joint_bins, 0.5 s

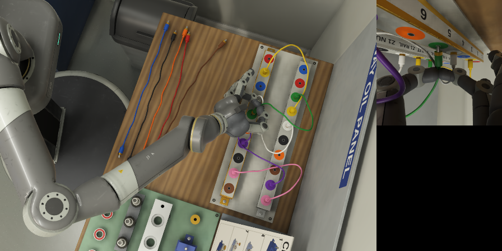R joints 66 92 65 109 51 -16 130, 716 26 66, 67 49 -56, -59 80 0, 0, tips 0 -12 157, 30 95 176, 0 7 161, -30 95 177. Torso joints 871. Base. Camera 543 -364 1408, -2 23 -97, 99 10 0

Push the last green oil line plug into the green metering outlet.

133 126 126 132 128 131 126 1 128 129 127 128 128 128 128 124 125 128 128 128 128 128 128 128
